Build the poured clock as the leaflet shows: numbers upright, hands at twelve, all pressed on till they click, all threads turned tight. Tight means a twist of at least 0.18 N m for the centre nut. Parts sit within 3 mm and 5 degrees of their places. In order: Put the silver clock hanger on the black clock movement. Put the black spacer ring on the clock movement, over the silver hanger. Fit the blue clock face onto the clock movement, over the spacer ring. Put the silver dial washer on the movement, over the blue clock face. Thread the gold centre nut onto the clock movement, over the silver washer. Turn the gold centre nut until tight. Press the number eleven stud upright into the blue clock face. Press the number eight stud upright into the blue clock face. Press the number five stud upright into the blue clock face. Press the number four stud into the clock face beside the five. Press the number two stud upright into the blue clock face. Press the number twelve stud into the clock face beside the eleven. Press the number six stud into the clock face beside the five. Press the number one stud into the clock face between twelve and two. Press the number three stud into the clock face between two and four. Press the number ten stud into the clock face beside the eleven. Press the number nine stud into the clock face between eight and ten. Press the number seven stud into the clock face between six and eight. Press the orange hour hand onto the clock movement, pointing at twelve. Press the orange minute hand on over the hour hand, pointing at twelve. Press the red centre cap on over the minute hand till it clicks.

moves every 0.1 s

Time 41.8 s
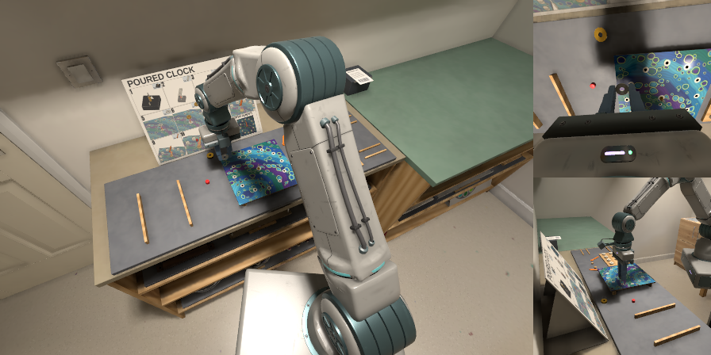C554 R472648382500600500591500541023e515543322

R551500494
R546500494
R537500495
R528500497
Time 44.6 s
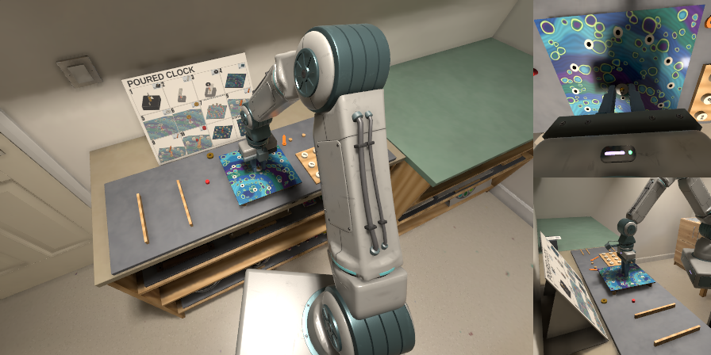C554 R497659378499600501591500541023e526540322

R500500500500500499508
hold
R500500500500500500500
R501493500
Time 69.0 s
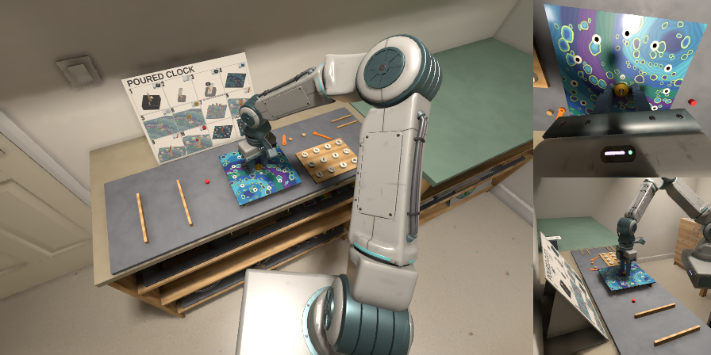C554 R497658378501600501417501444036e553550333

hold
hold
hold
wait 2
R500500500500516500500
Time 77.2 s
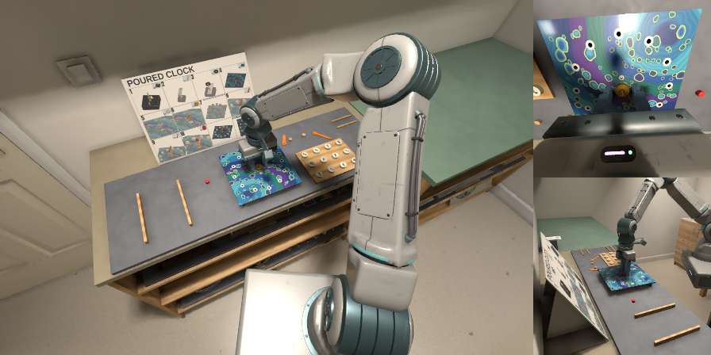C554 R497658378500600501413501452036e551549333

R499499500500483500500
R500500500
hold
hold
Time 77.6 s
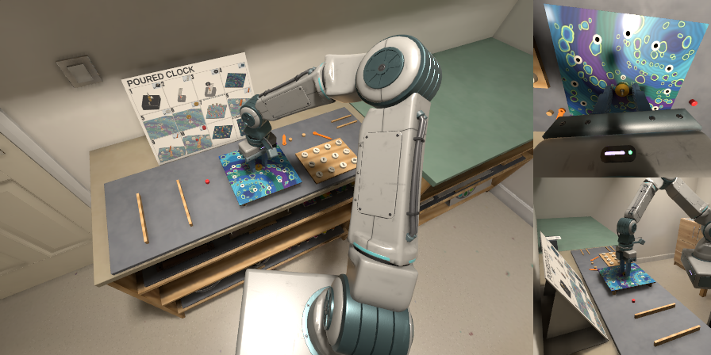C554 R497658378500600501417501444036e553550333

R500500500500500500476
hold
hold
hold
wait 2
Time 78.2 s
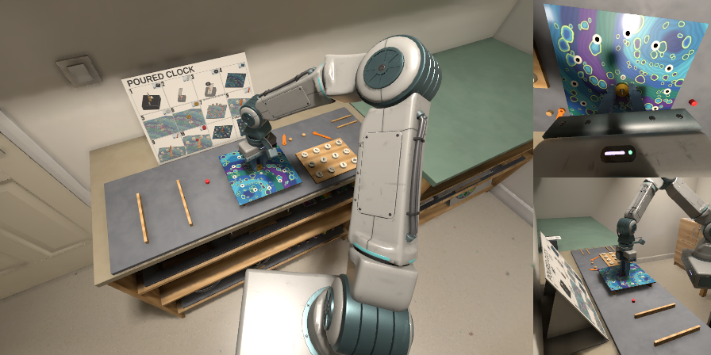C554 R497658379500600501417501444024e553550333

R500500500500516500500
R500500500500532500500
R500500500500545500500
R500500499500551500500
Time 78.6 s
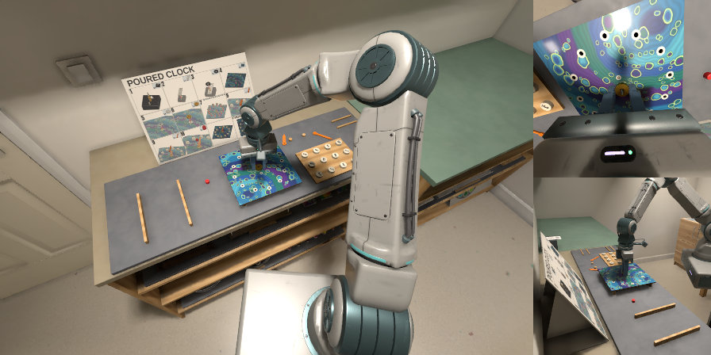C554 R497658379500600501402500479024e549547332

R500500499500554499500
R500500499500555499500
R500500500500555500500
R500500500500555500500
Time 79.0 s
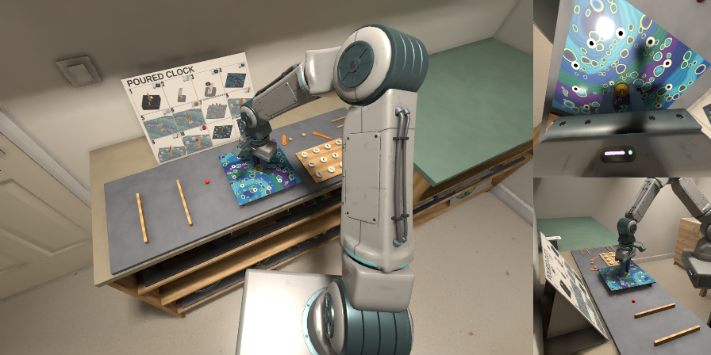C554 R497658378500600501416500554024e542543328

R500500500500555499500
R500501500500555499500
R500501500500555500500
R500501500500555500500
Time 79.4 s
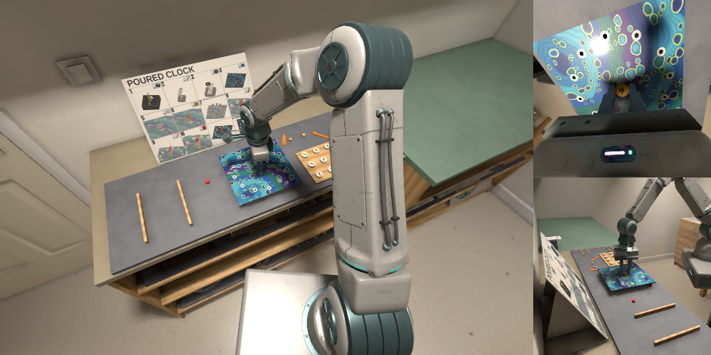C554 R497658378500600501489499599024e534541325

R500501500500555500500
R500501500500555500500
R500501500500555500500
R500501500500555500500
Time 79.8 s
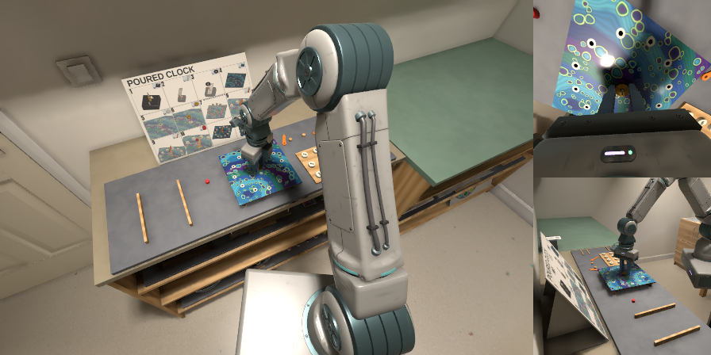C554 R497658378500600501562499578024e527540322

R500501500500555500500
R500501500500556500500
R500501500500555500500
R500501500500555499500
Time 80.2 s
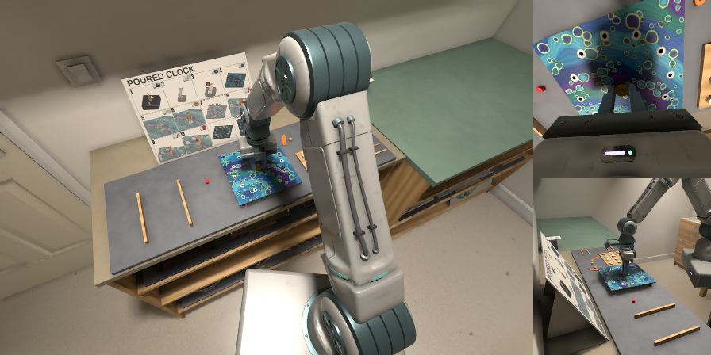C554 R497658378500600501598500520024e520539319

R500501500500555499500
R501501500501555500500
R501501500501555500500
R501501500500555499500
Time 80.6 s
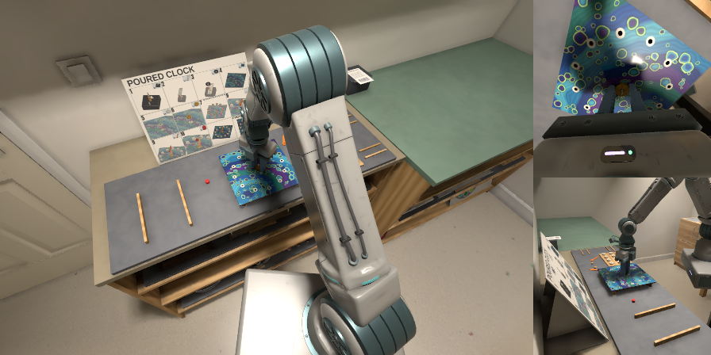C554 R497658378500600501578501437024e513539316

R501501500500555499500
R501501500501555499500
R501501500501555499500
R501500501501555500500
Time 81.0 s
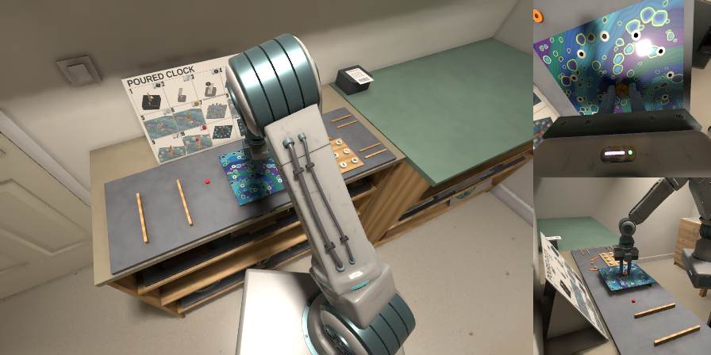C554 R497658378500600500511500401024e505541314

R501500501501555500500
R501500501501556500500
R501500501501556499500
R501500500501554499500
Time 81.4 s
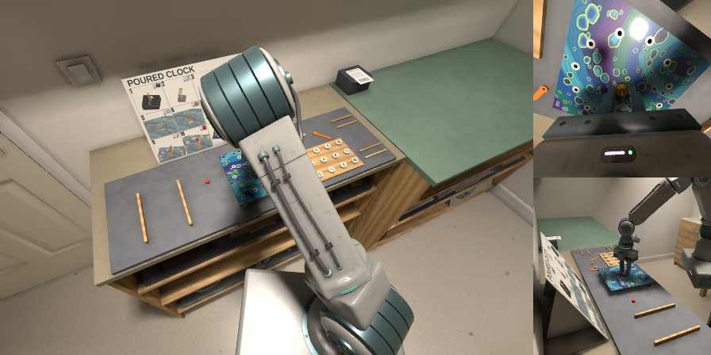C554 R497658378500600500437500423024e497544311

R501500500501548499500
R501500500502540499500
R501500500501525499500
hold
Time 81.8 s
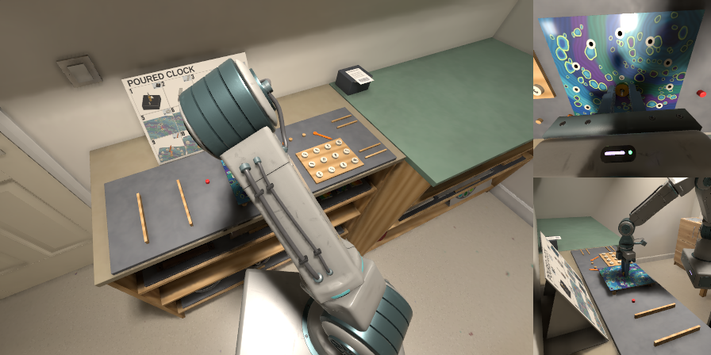C554 R497658378500600501409500458024e492546309

hold
hold
R501500501500501500510
R501500501500501500508
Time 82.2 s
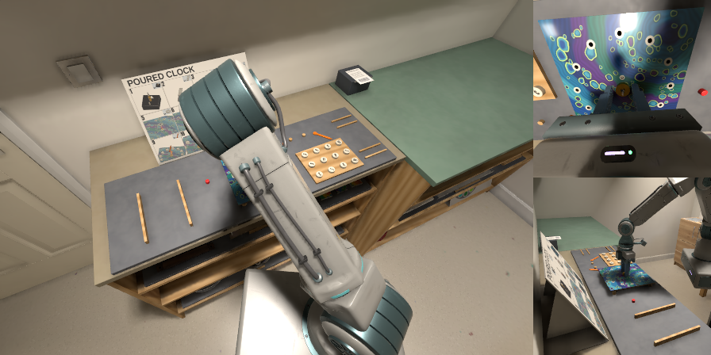C554 R497658379500600501408500460034e492546309

hold
R499500499
R500493499
R500479500
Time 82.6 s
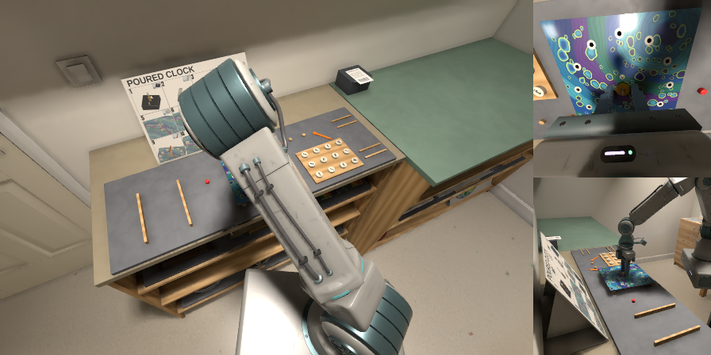C554 R497656378500600500408500460032e492546308

R506472501500492500500
R516476503500480500500
R525486506499469500500
R531494508499462500500
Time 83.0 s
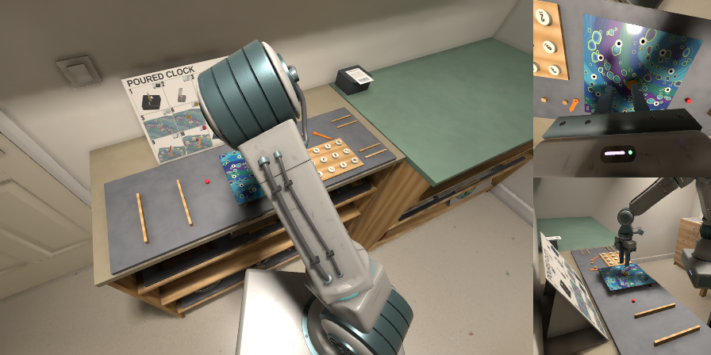C554 R502648380500600501421501439032e498540307

R533498508499459500503
R534500507499459500500
R533500507499459501500
R533500508499459501500
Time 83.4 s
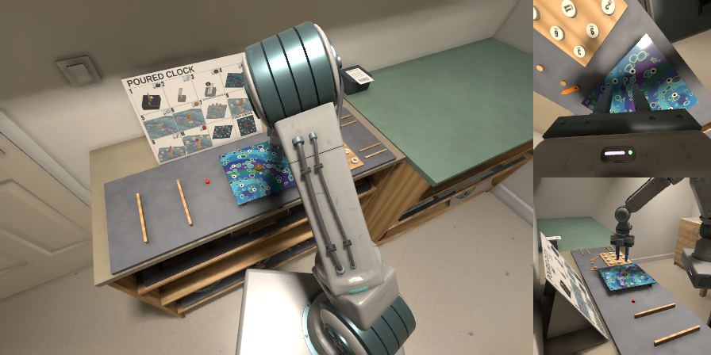C554 R516648383500600500468500405035e510537312

R533500508500458501500
R533500508500458500500
R533500507500458500500
R533500507499459500500
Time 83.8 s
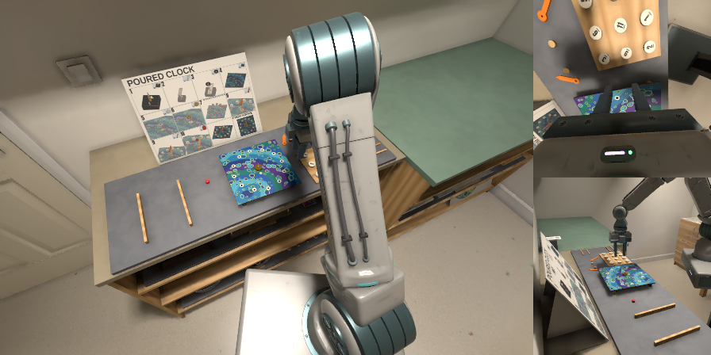C554 R531648386500600500534500406035e522536316

R534500507499459500500
R534500508500459501500e524501509
R533500508500458501500e524501508
R533500507500458500500
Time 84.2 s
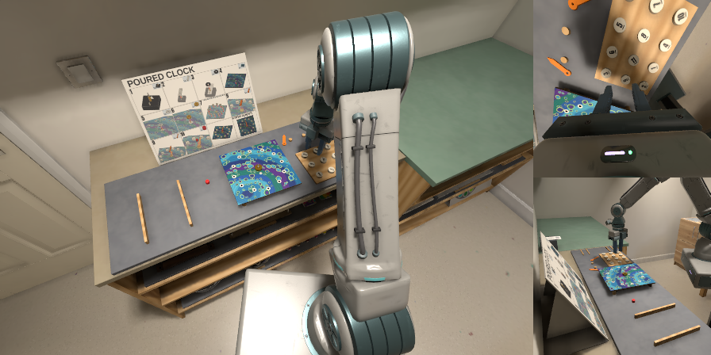C554 R545648389500600500581500441035e532537320

R531504507500461500500
R528510506500465500500
R520518504500474500500
R510524502500487500500
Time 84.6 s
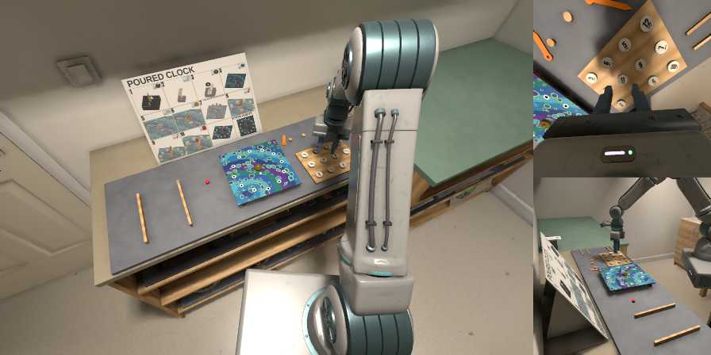C554 R555653391500600500598500481035e541539324

R503522501
R500512500500500500500
hold
hold
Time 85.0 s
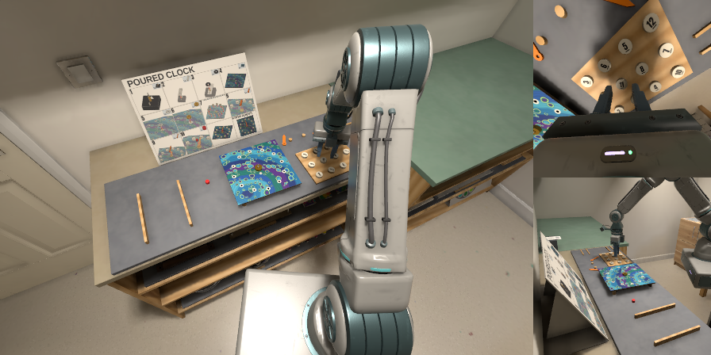C554 R556658391500600500598500482035e542542327

hold
hold
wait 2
R500509500
R499517500
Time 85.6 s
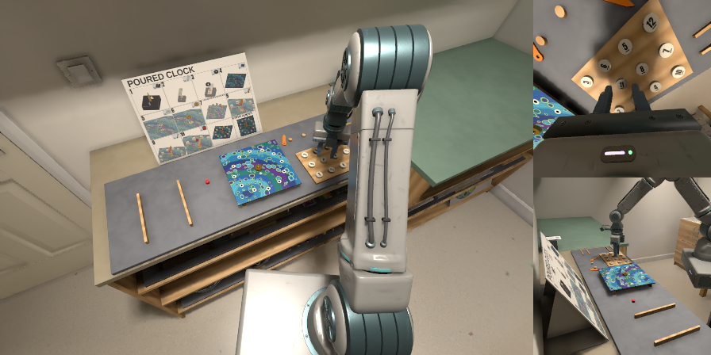C554 R556658391500600500598500481035e542542327

R499518500
R500511500
R500505499
hold
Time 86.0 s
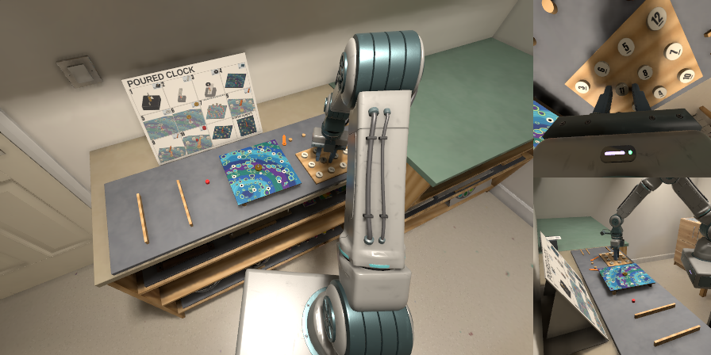C554 R556664391500600500598500481035e543545330

R500501500
R500500500500500500480
hold
hold
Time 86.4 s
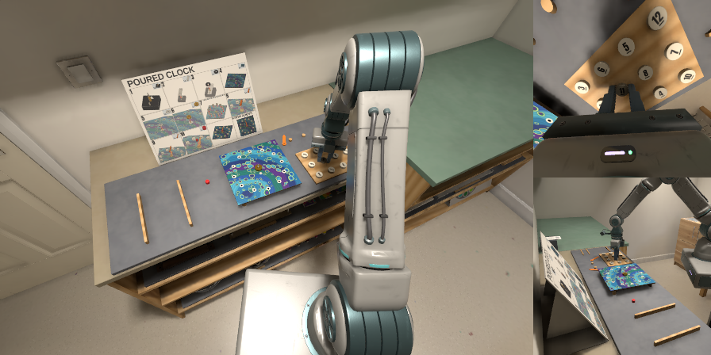C554 R555664391500600500598500481022e543545330

hold
hold
hold
R500486500
R496473500500499500500
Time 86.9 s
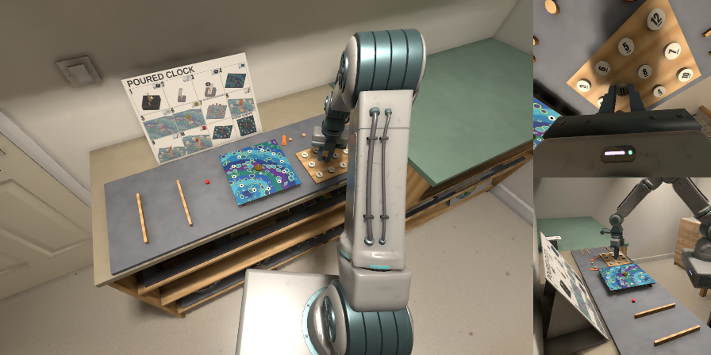C554 R555661391500600500598500481022e542544329

R479470500500495500500
R460478500500491500500
R446487501500489500500
R442493500500488500500
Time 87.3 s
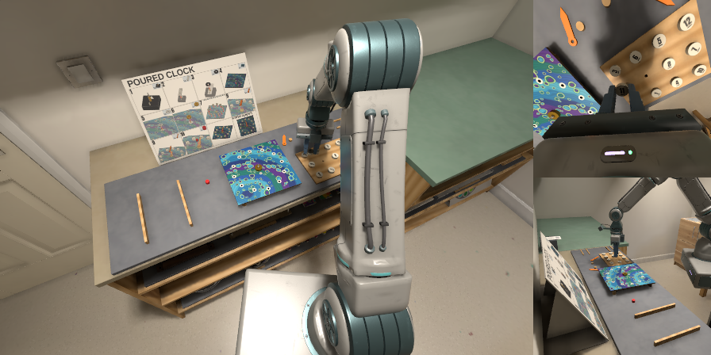C554 R542653391500600500600500492022e537539324

R442496500500488500500
R442497500500488500500
R441497499499487500500
R441497500500487501500
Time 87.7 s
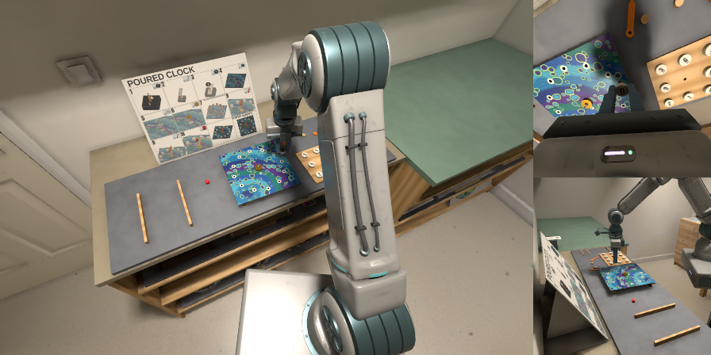C554 R514651392501600500599500512022e527540323

R441497500500488501500
R443497500500488500500
R446497499500488500500
R452498500500490500500
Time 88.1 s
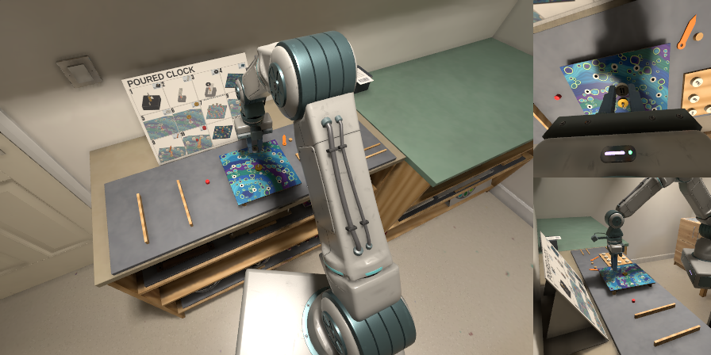C554 R491650392500600500596500529022e518543323

R462498500500492500500
R470499500500494501500
R480499499500496501500
R489499500500497500500
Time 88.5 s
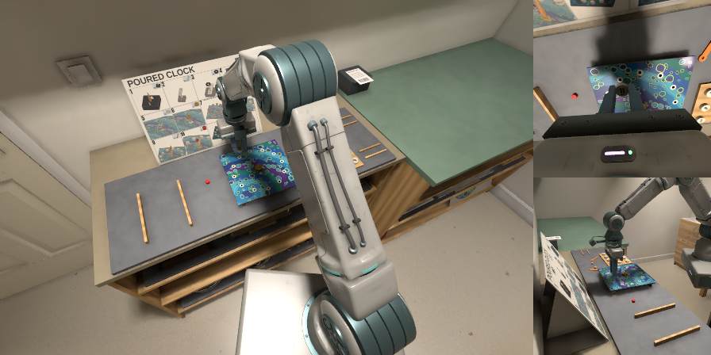C554 R481649392500600500593500536022e512546324

R495499500
R498500500
hold
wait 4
R500506500501502500500
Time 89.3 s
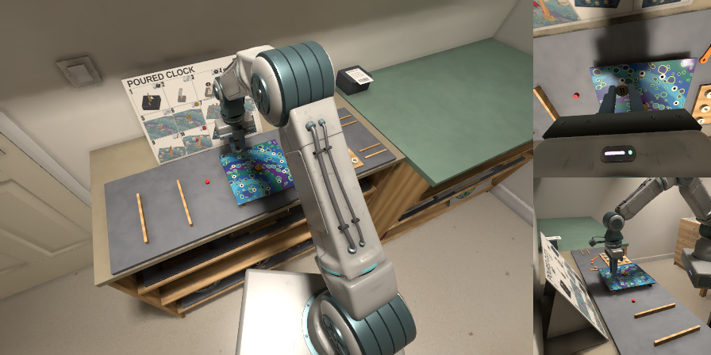C554 R479649392500600500593500537022e512547324

R500513501501504501500
R500517501
R501516501
R501513500
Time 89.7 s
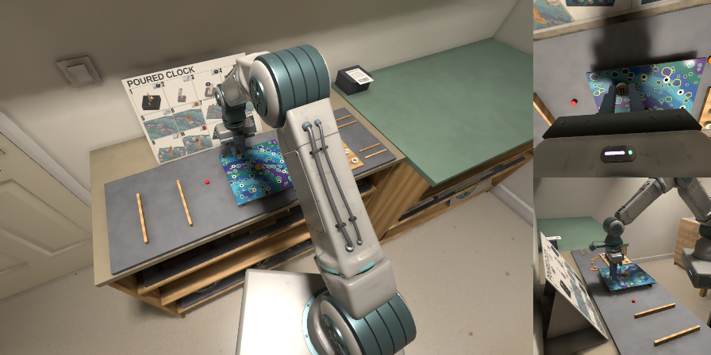C554 R479655392499600501594500534022e511549326

R501510499
R500509499
R500509500
R500508500
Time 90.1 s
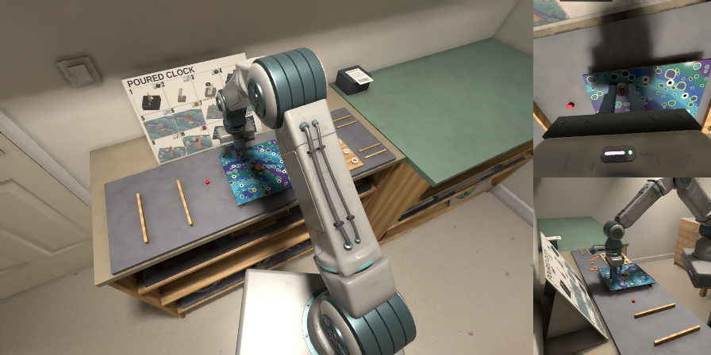C554 R479658392499600501594500534022e510550327

R500510500
R500511500
R500509500500500500504
R500504500
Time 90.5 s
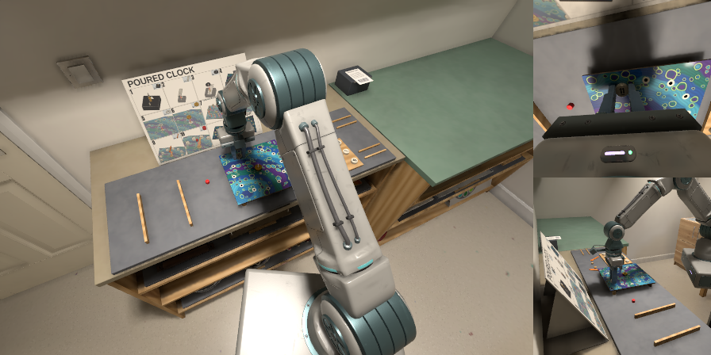C554 R479659393499600501594500534022e510551328

R500499500
R500497500
hold
hold
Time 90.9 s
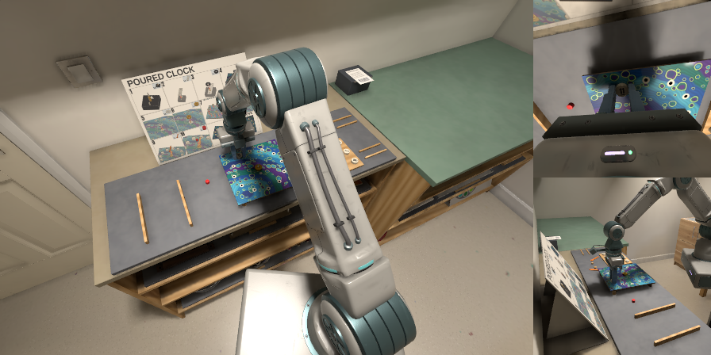C554 R479658392499600501594500534022e510550327

hold
hold
R500499500500500500510
R500499500500500500509
hold
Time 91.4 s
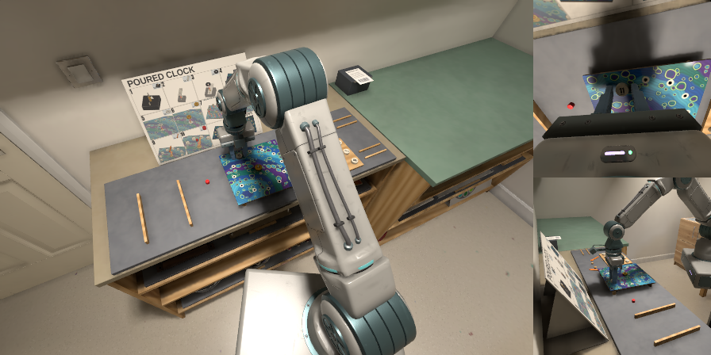C554 R479658392499600501594500534032e510550327

hold
R503494500
R507482500
R519478501
